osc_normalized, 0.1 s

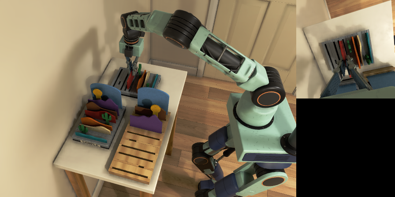R 513 -308 899, 2 -1 -100, -97 25 -3, 5. Base. Camera 414 662 1823, 1 -65 -76, -100 -3 0

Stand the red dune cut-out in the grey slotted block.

[-0.013, -0.007, -0.026, 0.000, 0.012, 0.000, 1.00, 0.000, 0.000, 0.000]
